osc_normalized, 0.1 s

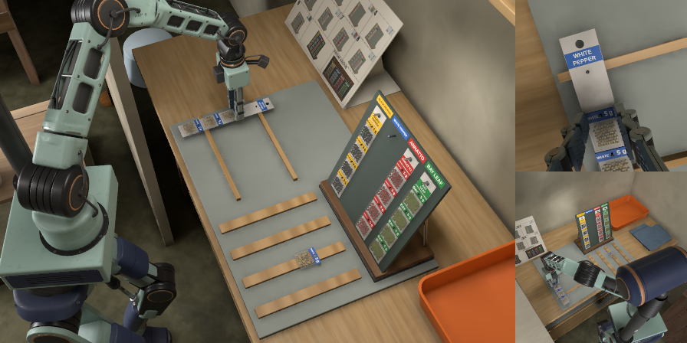R 400 436 52, 0 0 -100, 30 -95 0, 36. Base. Camera 416 -723 1303, 2 60 -80, 100 -7 -3

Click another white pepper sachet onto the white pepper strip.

[0.000, 0.000, 0.000, 0.000, 0.000, 0.000, 0.18, 0.000, 0.000, 0.000]
